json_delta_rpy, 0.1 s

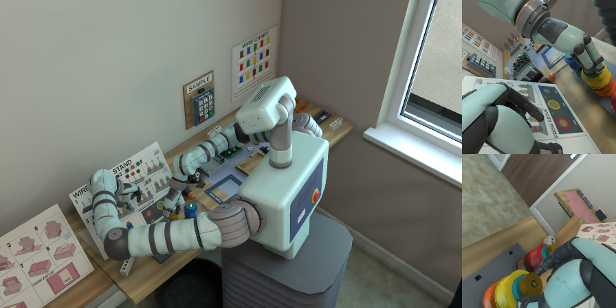R 389 82 115, 0 0 -100, 8 100 0, 18, tips 12 18 105, 13 61 106, 5 36 62. L 510 148 176, 0 0 -100, 9 100 0, 22, tips 13 -15 105, 13 -63 105, 5 -37 62. Base. Camera -379 940 1441, 39 -63 -67, -85 -52 0

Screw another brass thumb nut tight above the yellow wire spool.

{"right": {"grip": 0.12, "thumb": {"thumb_x": 0.1, "thumb_y": 1.6, "thumb_z": 0.0}, "index": {"index_x": 0.0, "index_y": -2.7, "index_z": 0.1}}}
